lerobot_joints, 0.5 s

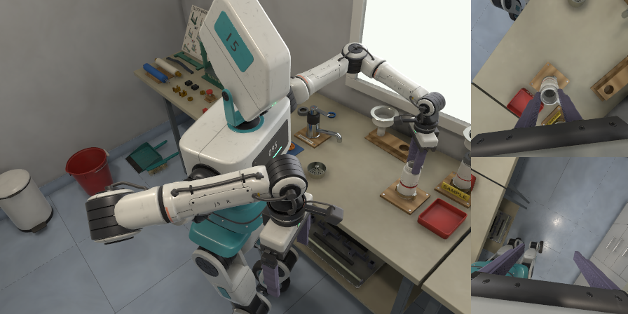R joints -8 132 36 110 138 -94 39, 335 -286 432, 0 0 -100, 0 -100 0, 128. L joints 109 64 -118 90 -82 79 53, 472 413 167, 0 0 -100, -50 87 0, 44. Torso joints 376. Base. Camera 535 -670 1133, -46 59 -67, 84 53 -11
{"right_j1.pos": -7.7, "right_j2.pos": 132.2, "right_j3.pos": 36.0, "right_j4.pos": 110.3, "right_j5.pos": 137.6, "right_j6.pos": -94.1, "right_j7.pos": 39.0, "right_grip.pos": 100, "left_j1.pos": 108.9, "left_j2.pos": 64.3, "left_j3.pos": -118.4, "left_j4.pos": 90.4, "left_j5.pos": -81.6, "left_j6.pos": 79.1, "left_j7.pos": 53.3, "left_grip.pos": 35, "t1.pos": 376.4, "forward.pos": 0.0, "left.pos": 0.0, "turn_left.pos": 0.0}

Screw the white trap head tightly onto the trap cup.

{"right_j1.pos": -7.9, "right_j2.pos": 132.3, "right_j3.pos": 35.9, "right_j4.pos": 110.2, "right_j5.pos": 137.5, "right_j6.pos": -94.0, "right_j7.pos": 38.9, "right_grip.pos": 100, "left_j1.pos": 106.5, "left_j2.pos": 64.7, "left_j3.pos": -115.6, "left_j4.pos": 90.7, "left_j5.pos": -83.1, "left_j6.pos": 79.3, "left_j7.pos": -14.0, "left_grip.pos": 30, "t1.pos": 376.8, "forward.pos": -0.1, "left.pos": 0.0, "turn_left.pos": 0.0}
